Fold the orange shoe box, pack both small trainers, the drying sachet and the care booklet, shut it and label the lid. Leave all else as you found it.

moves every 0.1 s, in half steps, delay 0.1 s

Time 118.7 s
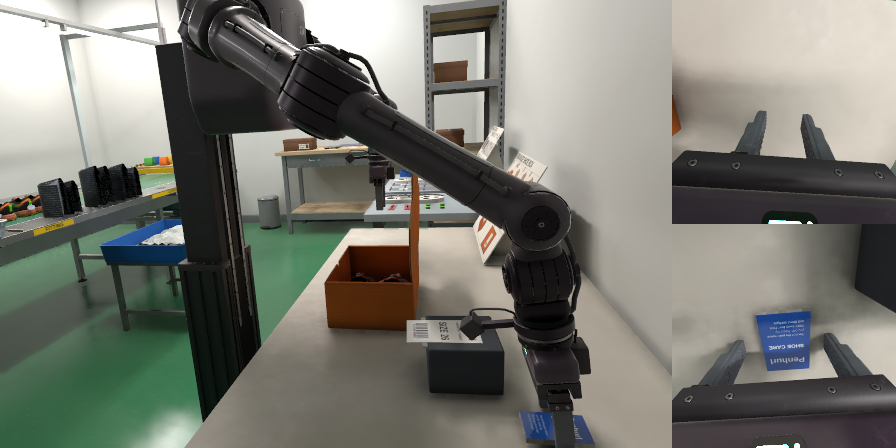C514 R566603379514599496523500597091e496491395 L532567582500600500523500597040e493456631

hold
hold
R499500501500500500463
hold
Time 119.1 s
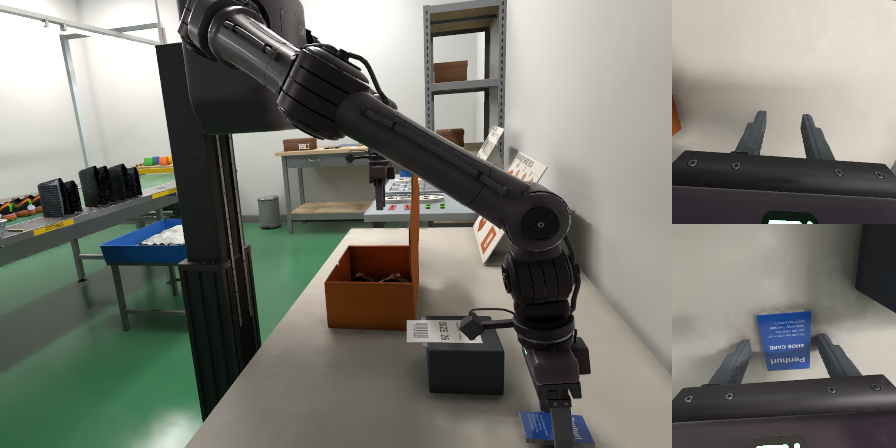C514 R566603379514599497523500597063e497491395 L532567582500600500523500597040e493456631

R497498500
hold
hold
R497496500
R497480500500500500490
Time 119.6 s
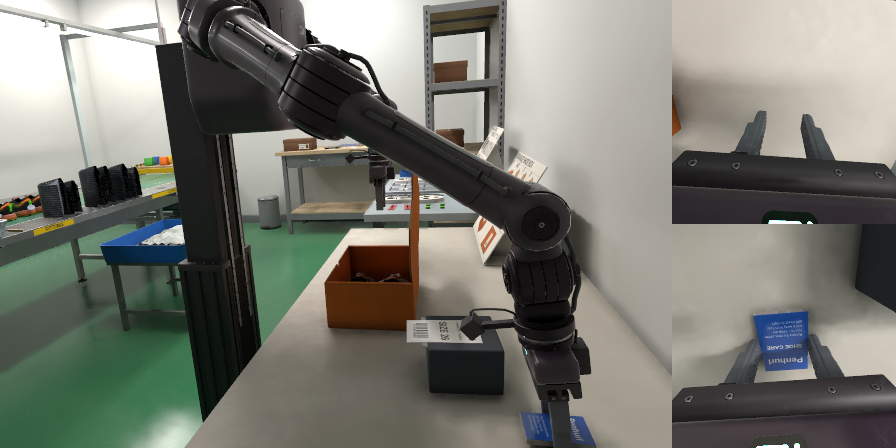C514 R566603379514599497522500597054e497491395 L532567582500600500523500597040e493456631

R497460500
R497430500
R497406500
R497396500e479448465
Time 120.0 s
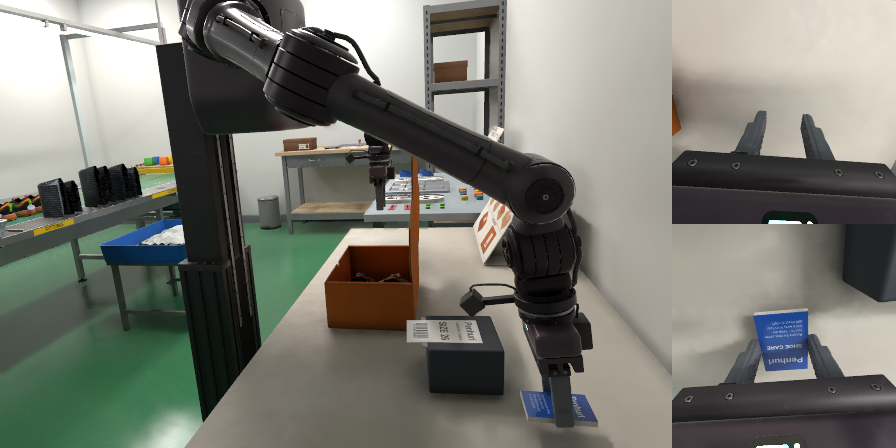C514 R567589379514599496522500597054e491484388 L532567582500600500523500597040e493456631

R496402501
R497440503
R499480501
hold
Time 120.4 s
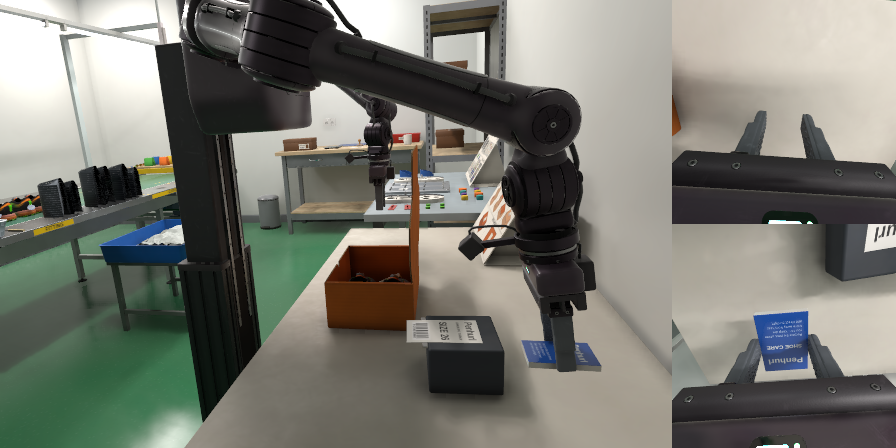C514 R566575379514599497522500597054e488477383 L532567582500600500523500597040e493456631

hold
R472486528496484498500
R442472555494466497500
R428466563493460495500
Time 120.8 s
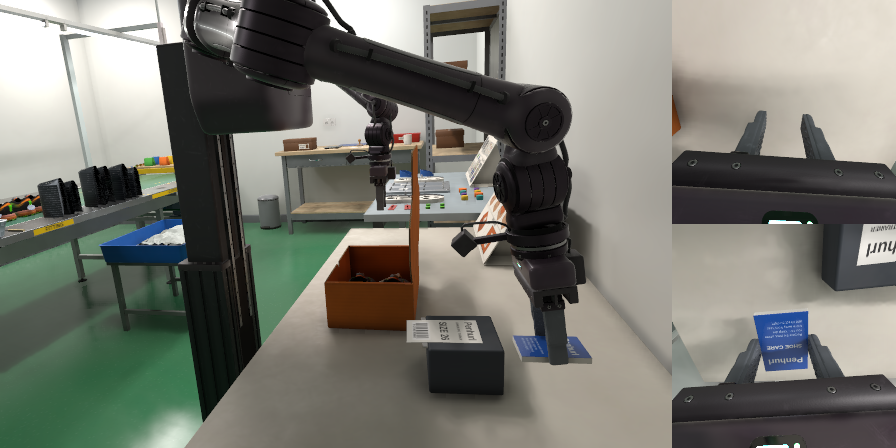C514 R563574383514599496514502599054e486476382 L532567582500600500523500597040e493456631

R430468563493460498500
R433472563493460498500
R433474561493462498500
R429478556494468500500
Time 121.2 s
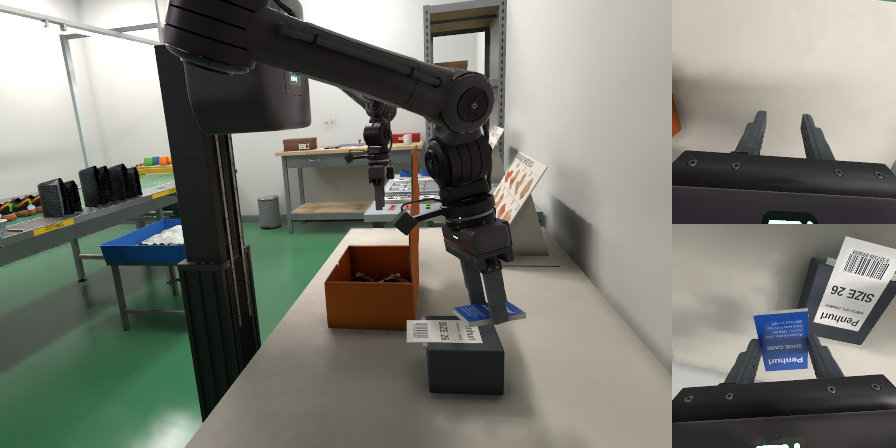C514 R547567397518598495484508598054e472472376 L532567582500600500523500597040e493456631

R424480550496472498500
R417484543497480500500
R415488537497486500500
R411494530499492499500
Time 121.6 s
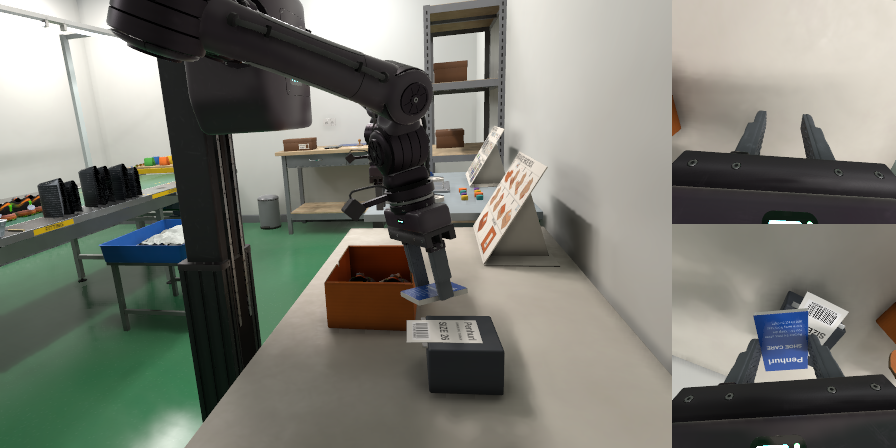C514 R528562408520598495465512593054e457467373 L532567582500600500523500597040e493456631

R408498524
R407500523
R413500520
R444498513
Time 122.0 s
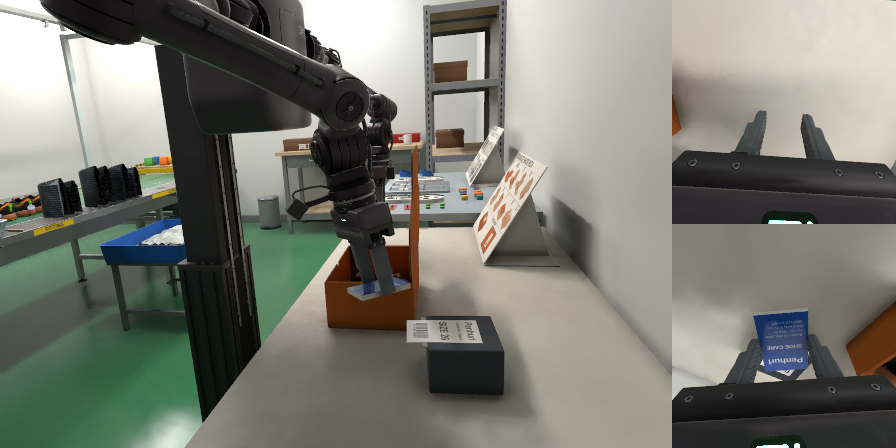C514 R508562413521598495464512592054e442461374 L532567582500600500523500597040e494456631

hold
hold
hold
hold
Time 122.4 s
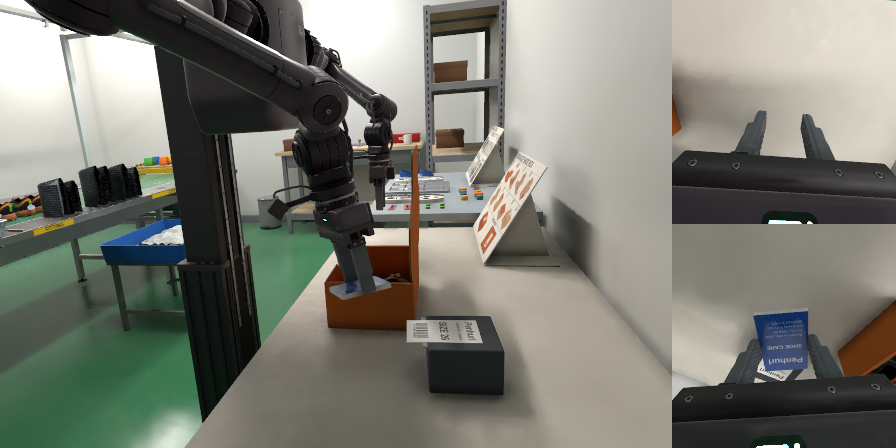C514 R506562414521598495464512592054e440460374 L532567582500600500523500597040e494456631

hold
L493498501
hold
hold
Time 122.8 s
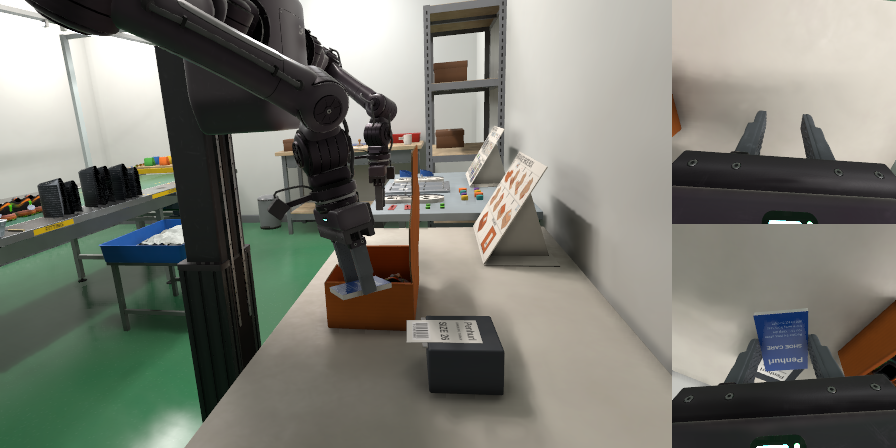C514 R506562414521598495464512592054e440460374 L531567582500600500523500597040e493456631

hold
hold
B493500500
B481500500
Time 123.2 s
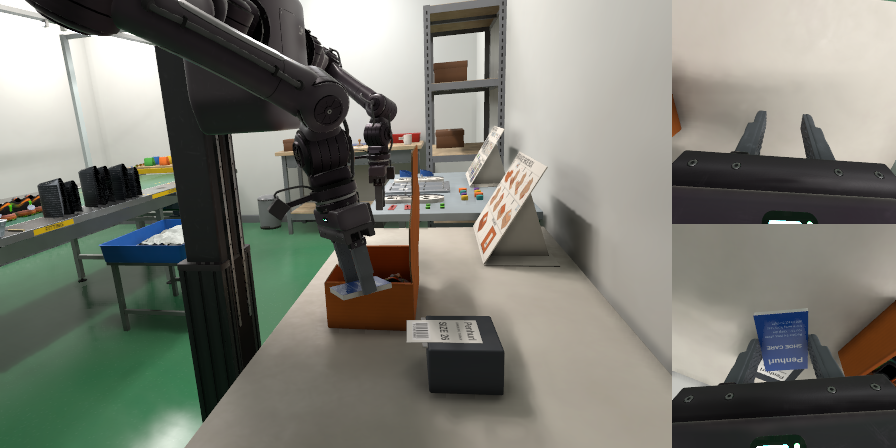C514 R506562414520598495464512592054e439460374 L531567582499600500523500597040e492456631

B468500500
B457500500
B447500499
B441500499
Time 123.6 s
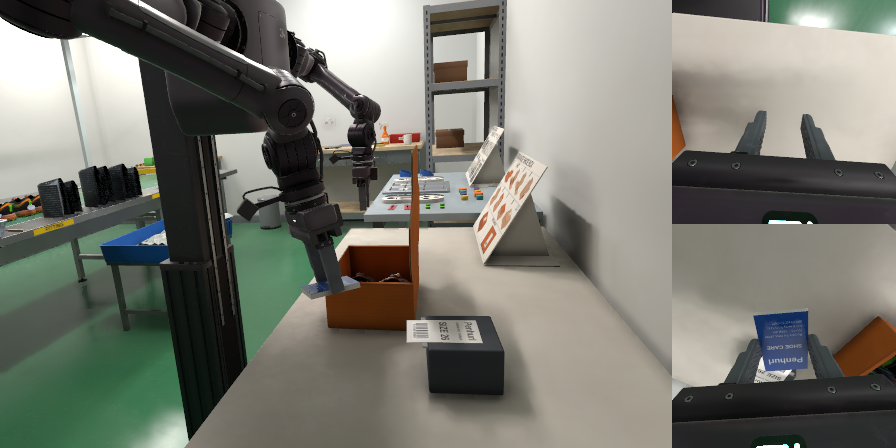C514 R488562418521598495464512592054e421459378 L513567587500600500523500597040e474456636

B438500500
B439500500
B442500499
B448500499
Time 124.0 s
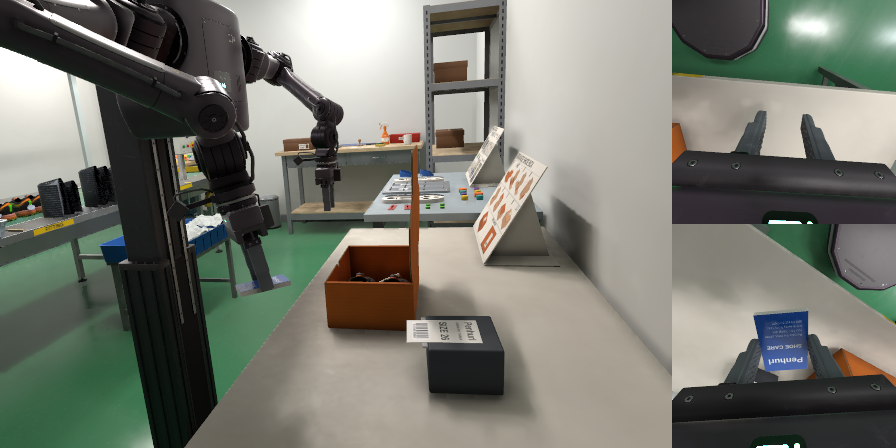C514 R464562424521598495464512592054e402460383 L490567592500600500523500597040e455456640

R500500500 B456500500
B466500500
B479500500
B492500500
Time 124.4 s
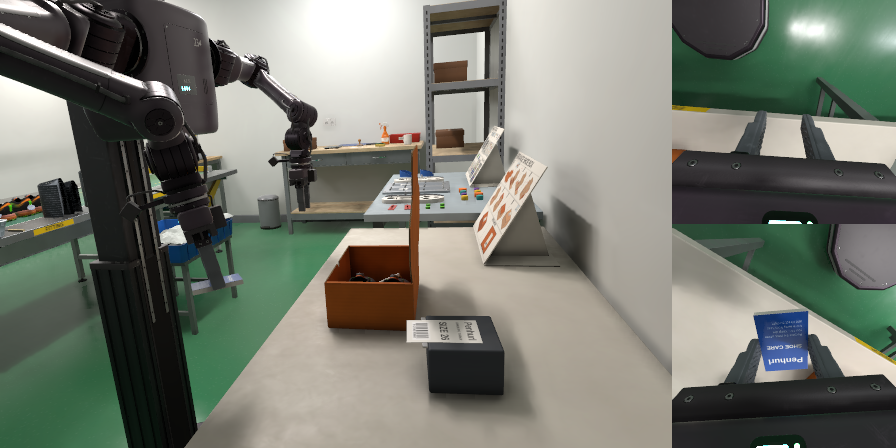C514 R445562428521598495464512593054e380460388 L471567597500600500524500597040e435456645

hold
hold
hold
L493498501
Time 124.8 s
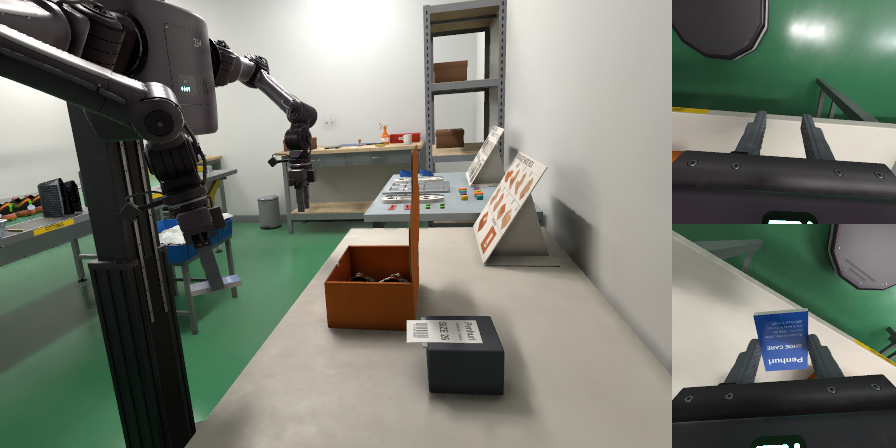C514 R448563428520598495464512593054e381460388 L473567596499600500524500597040e435456645

hold
hold
hold
hold
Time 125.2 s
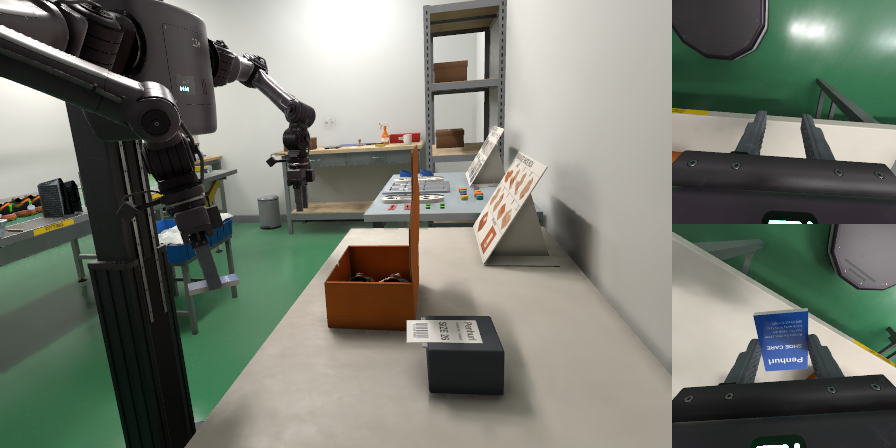C514 R446562428521598495464512593054e380460388 L472567597500600500524500597040e434456645

hold
R542504508503514500500
R583508517504526502500
R601510519506530503500
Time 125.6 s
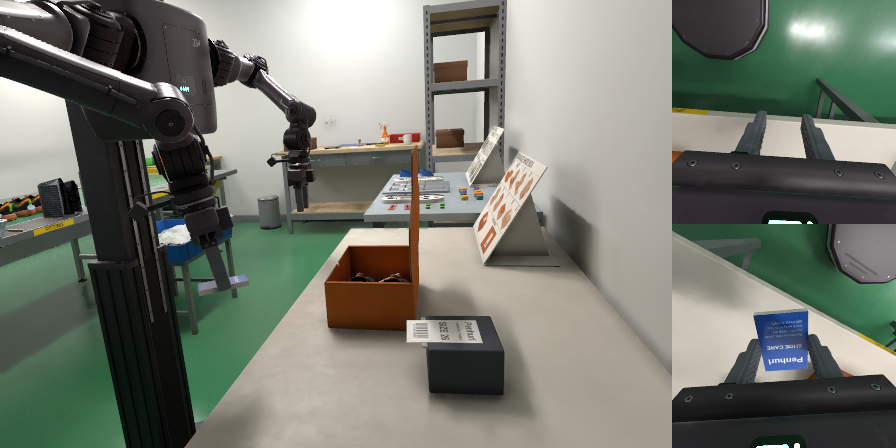C514 R455563430520598495473510596054e390466387 L472567596500600500524500597040e434456645

R604510519506530503500
R601510519507530502500
R597510520506530500500
R597508520506530500500e596526531
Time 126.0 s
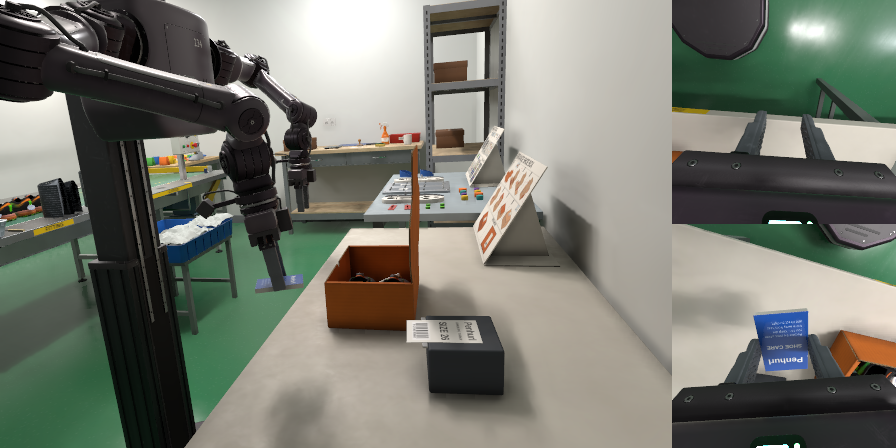C514 R478566434516599496496505600054e412476391 L472567596500600500524500597040e434456645

R597508520506530503500
R594508523504528502500
R585508534503526500500
R560508554500518500500
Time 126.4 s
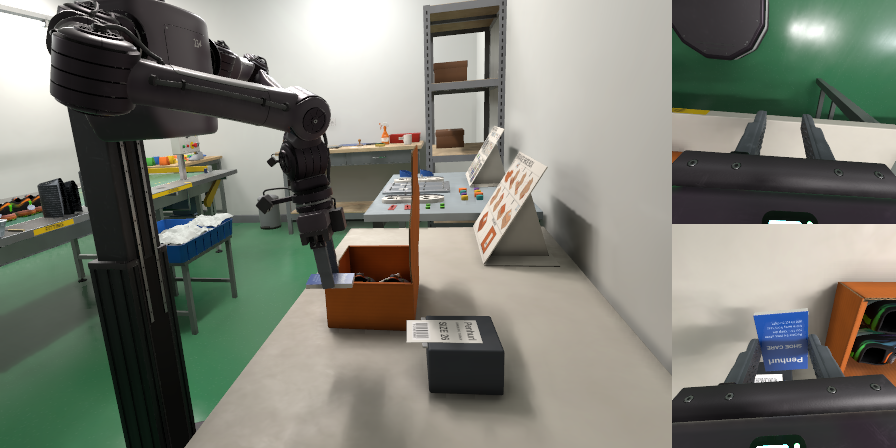C514 R499568440513599496518501598054e432481401 L472567596500600500524500597040e434456645

R538506574497510500500
R520504590494504500500e566512561
R509504600493500501500e573496569
R508504601493498501500e576484574
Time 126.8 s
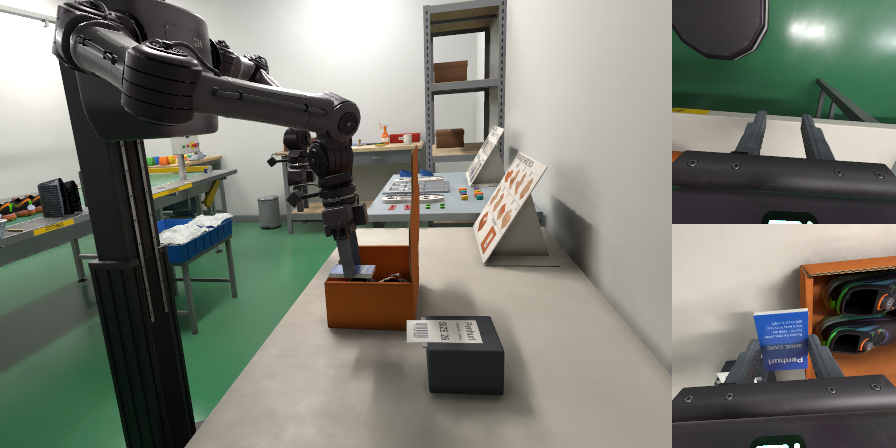C514 R505570459512599492522505597054e447483414 L472567597500600500524500597040e434456645

R509504600493500501500e571488584
R509504600493500501500e565488592
R508504601493500501500e557488602
R508502598493500501500e546496607 L496498498
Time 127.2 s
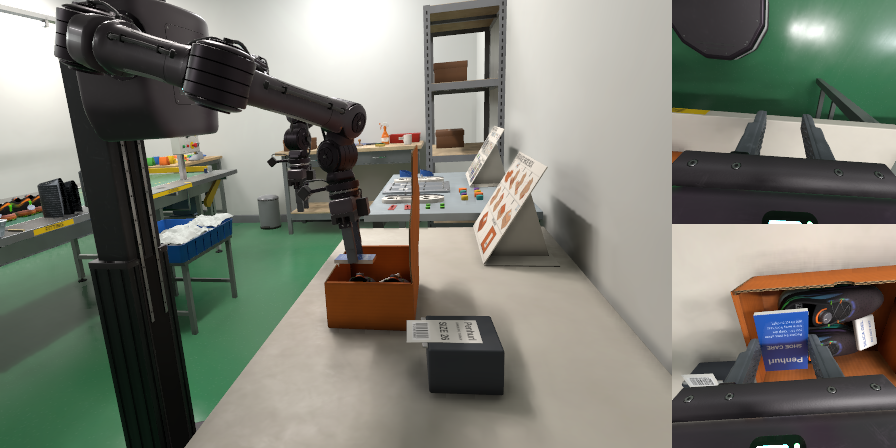C514 R508571482511598486522511597054e461480434 L472567597500600500524500597040e434456645

R508504598493500501500e534504612
R509512590494500503500
R509524578496500501500
R510550550497498500500
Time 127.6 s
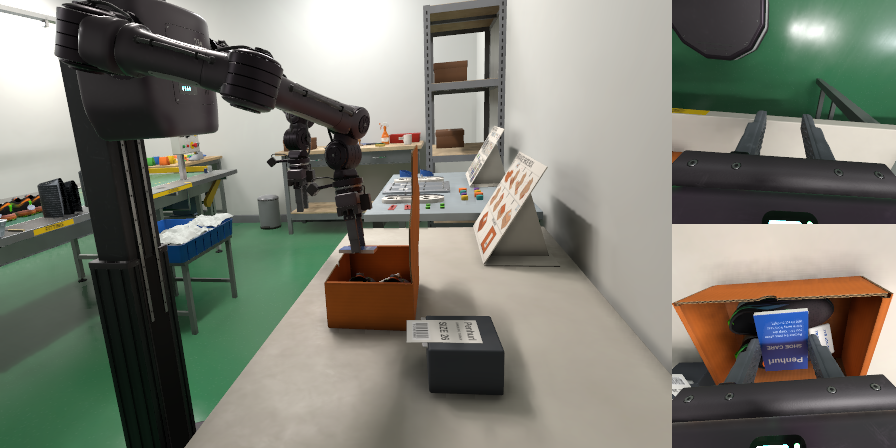C514 R510575502509598481522517596054e466482457 L472567597500600500524500597040e434456645

R510570523
R508570503499500499500
R504560496
R502542496
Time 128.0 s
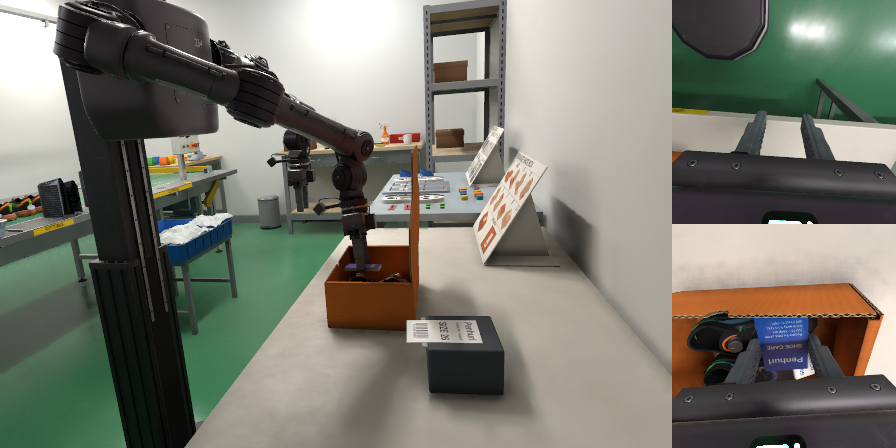C514 R513588505509597480522518596054e464487467 L472567597500600500524500597040e434456645

R497524497501500499518
R496514498
hold
hold
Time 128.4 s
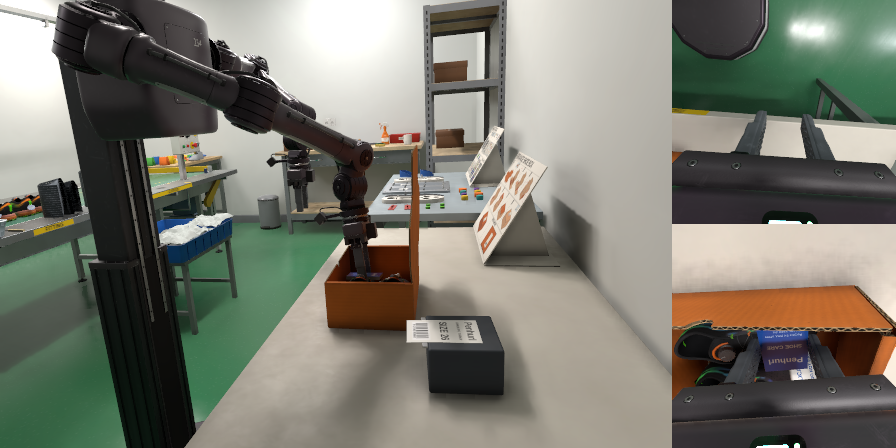C514 R513592505510597479522518596054e462490471 L472567597500600500524500597040e434456645

hold
hold
hold
hold
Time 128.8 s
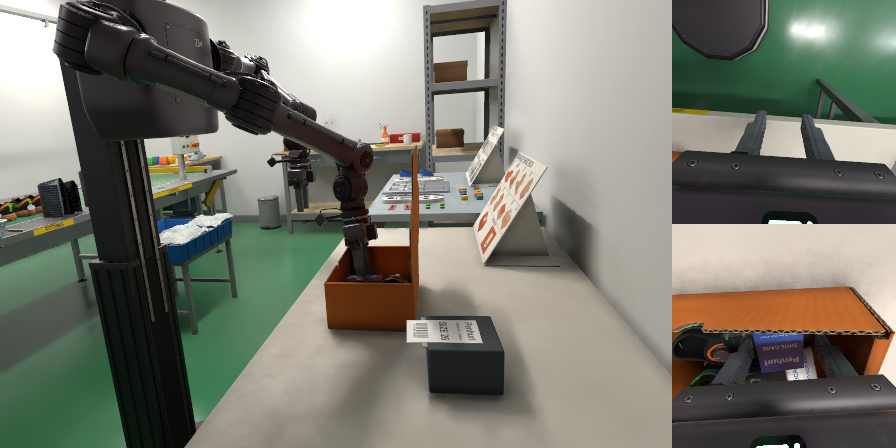C514 R513593505510597479522518596072e462490471 L472567597500600500524500597040e434456645

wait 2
L499498499
hold
L499498496
hold
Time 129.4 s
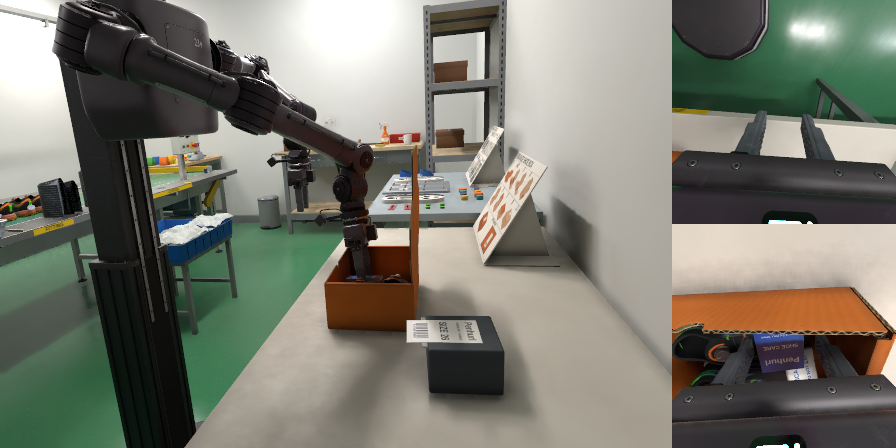C514 R513593505510597480522518596072e462490470 L472567597500600500524500597040e434456645

hold
hold
R497456497
R497412497501500499460 L499498499
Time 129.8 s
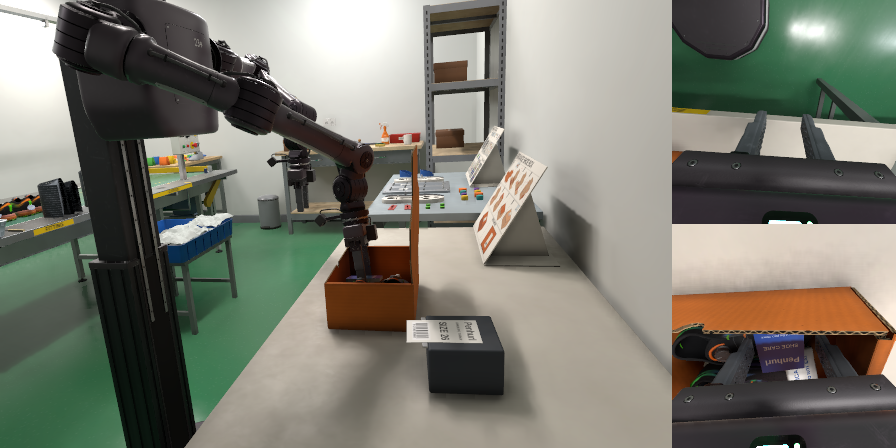C514 R512592505510597480522518596072e462490470 L472567596500600500524500597040e434456645

R499400490504500499460 L507494493499504499500
R496410484508500500460 L519488485494510497500
R497424470516500499460 L541480474487518495500
R499440457523498498460 L563470459483526494500
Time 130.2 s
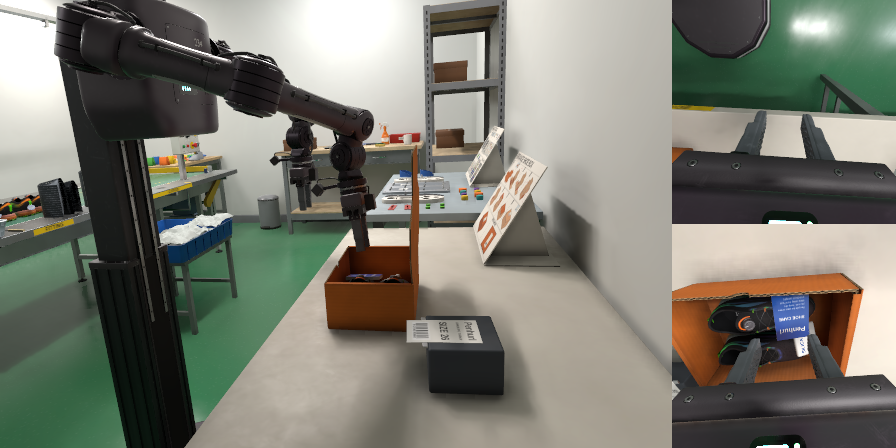C514 R513572503511598485522513597047e465483458 L476566594501600497529503596040e435456645

R501450448528498499461 L576464450479532492500
R500452443530498500500 L582462447478536490500
R498452445531498499500e461488400 L580460449478536490500
R498452448530500497500e455488409 L580460449478536490500
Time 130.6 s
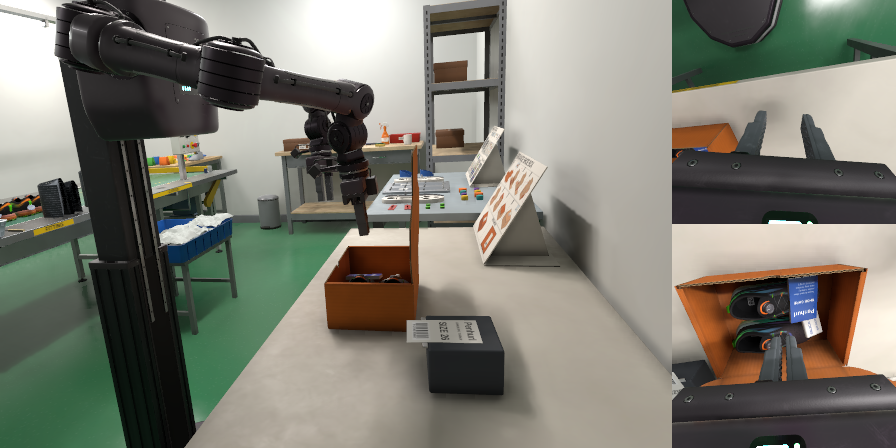C514 R513560490512599509520489597000e458479428 L495557582504597478555516582040e442459644

R498452448530500497500e450490418 L580460449478536490500
R500452446530498497500 L580458449475536490500
R498452445531498499500 L580458449475536490500
R498452445533498497500 L579460447478536490500
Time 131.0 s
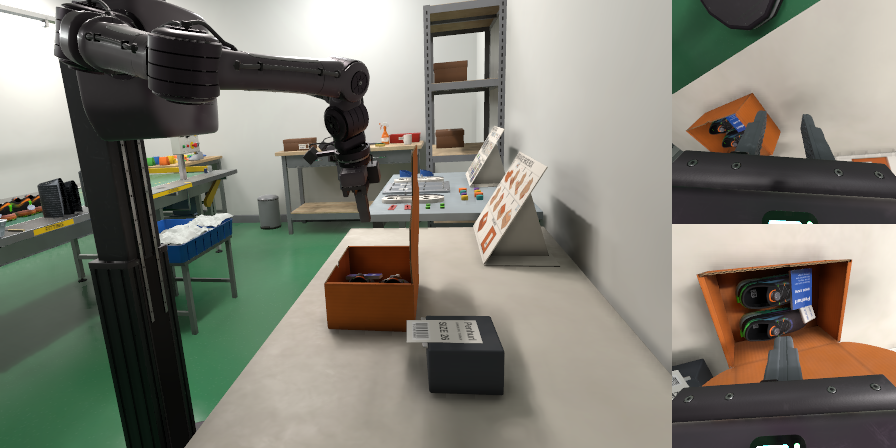C514 R514549478514594531519467592000e447477411 L514548571502591460577524559040e453462639

R498452445533498497500 L579460447478536490500
R500452443530500497500 L577458448478534490500e572506454
R500452443530500497500 L577458448478534490500
R500450446531498499500 L576458450478536490500
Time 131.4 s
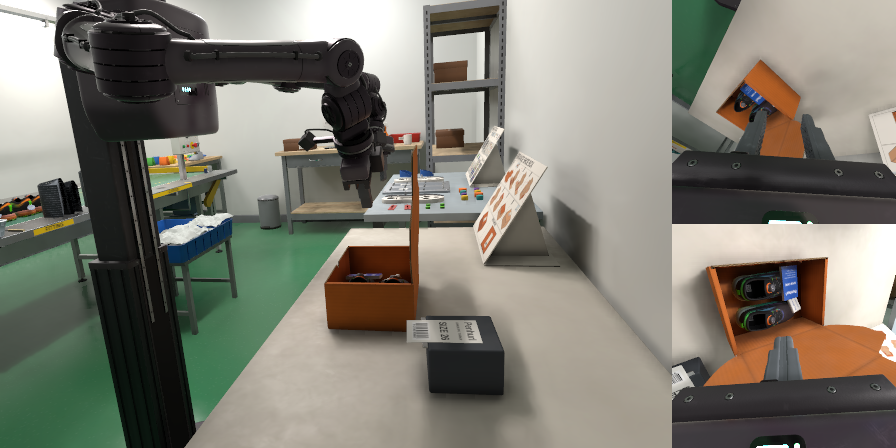C514 R514539466515584552517446582000e435476401 L532539560495583445591526532040e468464630

R508452449530498497500 L566466445476534489500
R518456454529498496500e499488496 L557472438478532488500
R529460457527498497500e518484508 L543482431479528486500
R540462464527498497500 L531488424480526483500
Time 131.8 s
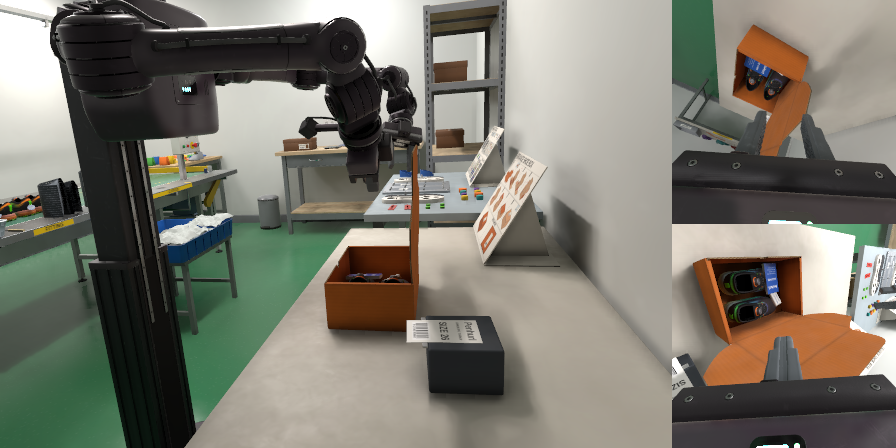C514 R519529456516570570515428568000e433473399 L546533546487573433598521504040e483463614

R551468473526496496500 L515502419481524482500
R561472477523496495500e578464550 L507506413480522481500
R563474480521498497500e589450565 L501508415480520481500
R562474482520498495500e592454586 L498508421481518482500
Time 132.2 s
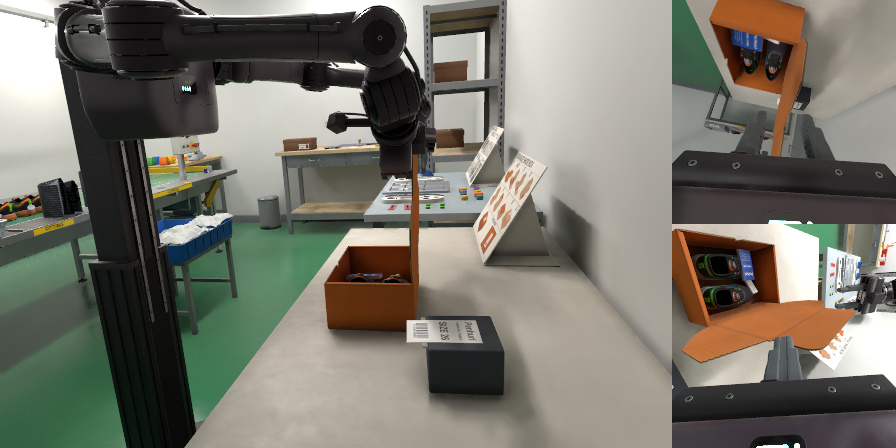C514 R532523450515555582511417554000e447467408 L549534528484565426598506484040e488467604

R542476486513500496500e569472573 L497506446488512490500
R515484492504500496500e532490538 L497502479
R494496500e511500515 L496498498499500499500
Re507502510
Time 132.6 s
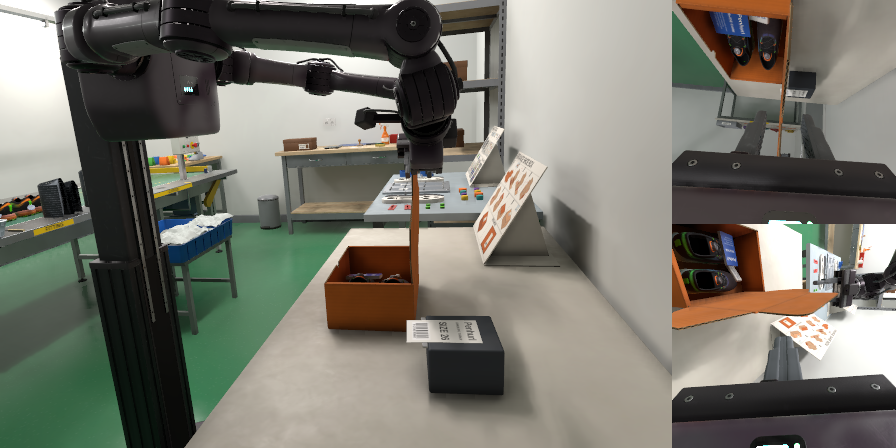C514 R539520447516550585509413549000e455463417 L549535521482562423598501478040e490469600

L493498501
hold
R497500506 L497500500
R501502537 L493518477
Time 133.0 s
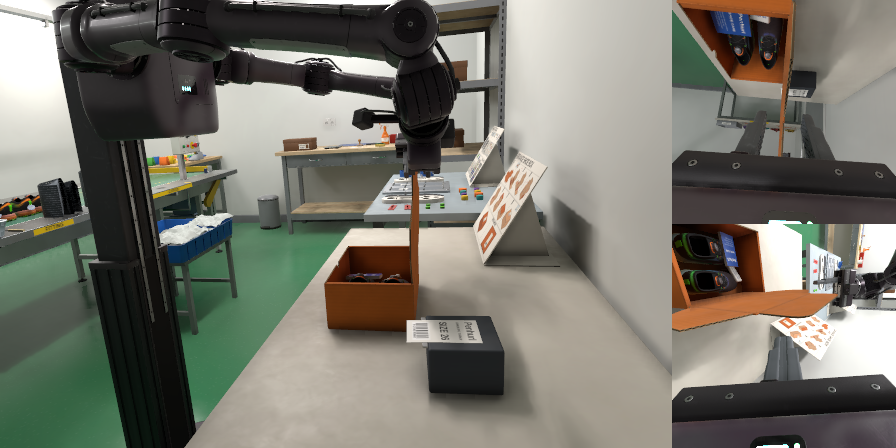C514 R538520448516550585509413549000e455463417 L549535521483561423598500478040e489469601

R509504581 L483542448
R513504607 L476554430
R515504608 L478556428500498500460
R508502577 L484540450
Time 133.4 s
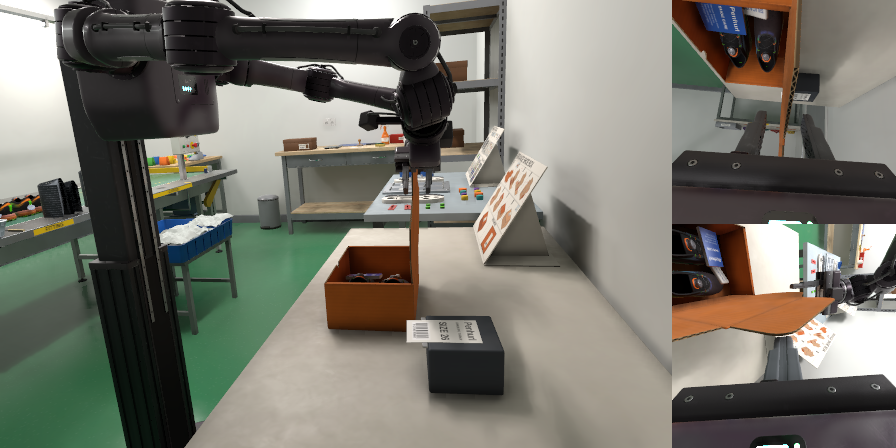C514 R542521468516550585509413549000e455470419 L545546507482561423598501478040e491476593

R500500533500500500500 L491514481
hold
hold
hold
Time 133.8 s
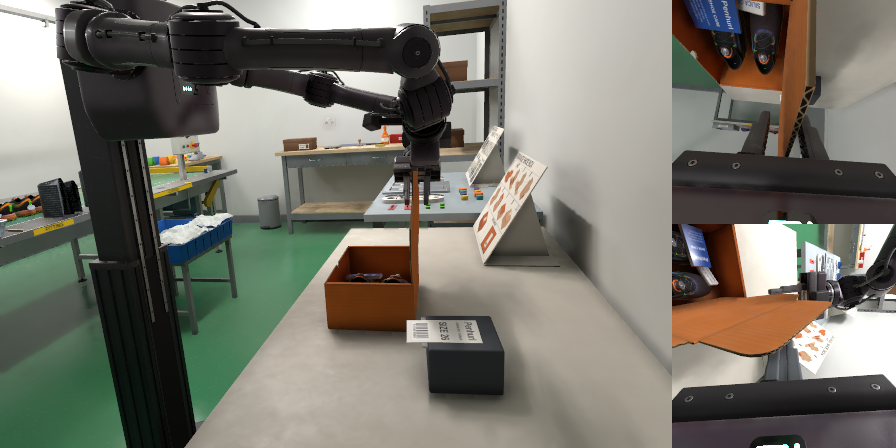C514 R543522472516550585509413549000e456471420 L545548505483562423598501479018e491477592

hold
hold
hold
R476502509500504500500
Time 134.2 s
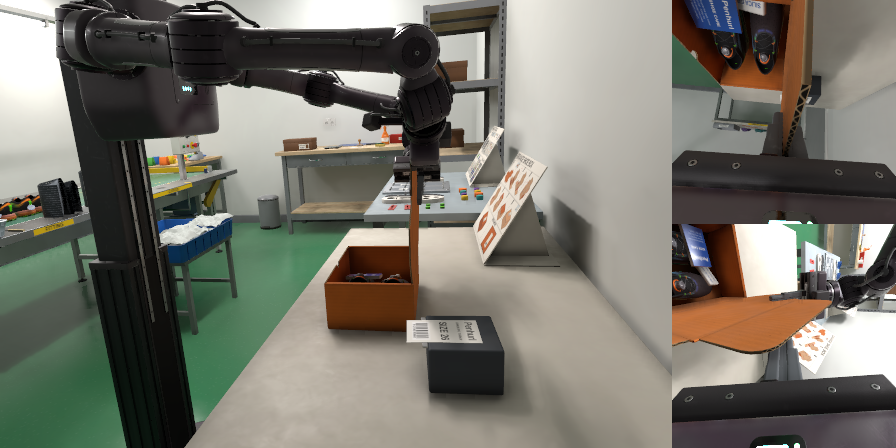C514 R543522472516550585509413549000e456471420 L545548504483561423598501479003e491477592

R455504513500512500500
R444502510500518500500e423572445
R439506510500520500500e421574458
R434530514500526500500
